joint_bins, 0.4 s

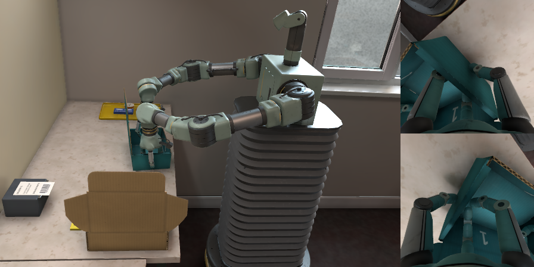R joints 78 22 -88 69 -130 101 99, 596 -142 822, 0 1 -100, -13 99 1, 20, tips 0 -28 143, 11 7 140, -10 7 140. L joints 76 16 -86 68 -129 103 109, 562 69 809, -9 -6 -99, 3 100 -6, 4, tips 0 12 146, 3 -8 142, -7 -6 142. Torso joints 339. Base. Camera 546 1366 1627, -12 -88 -46, -99 9 8

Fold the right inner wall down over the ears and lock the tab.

127 130 128 128 128 127 127 40 128 124 128 103 114 109 153 114 109 128 129 128 130 128 128 130 59 128 128 128 128 128 128 128 128 128 128 128 128 128
